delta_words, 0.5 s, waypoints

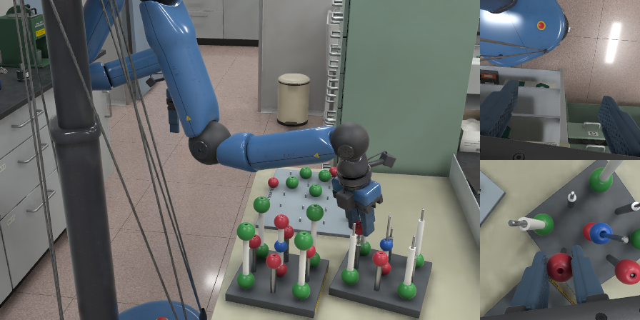R 264 630 1068, 22 96 18, 63 0 -78, 29. L -186 613 1666, 0 100 0, 27 0 96, 94. Base. Camera 761, 0 41 91, 100 0 0

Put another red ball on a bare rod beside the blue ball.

R down 24 tipaway 0 open 12 L right 0 B500500500
